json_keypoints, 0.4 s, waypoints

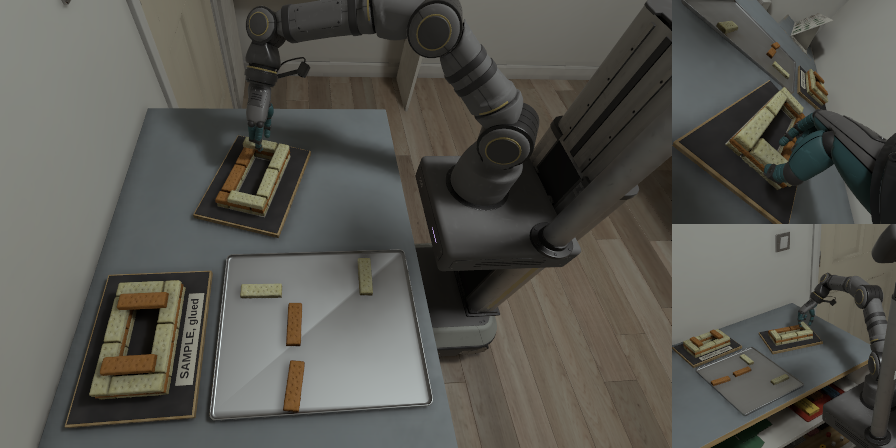R 556 -67 63, 0 2 -100, 31 95 2, 19, tips 12 17 104, 13 62 105, 6 37 61. Base. Camera 472 525 631, -9 -54 -83, -100 7 6
{"arm": {"points": [555.6, -70.2, 182.7, 550.0, -86.1, 62.3, 562.3, -48.7, 63.2], "thumb": [12.5, 17.3, 104.2], "index": [12.8, 61.6, 105.1], "middle": [5.5, 36.8, 61.4]}, "base": [0.0, 0.0, 0.000]}

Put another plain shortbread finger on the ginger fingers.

{"arm": {"points": [550.1, 0.4, 222.7, 544.6, -15.5, 102.3, 557.1, 21.7, 103.2], "thumb": [12.4, 17.6, 104.3], "index": [12.8, 62.4, 105.6], "middle": [5.5, 36.6, 62.5]}}
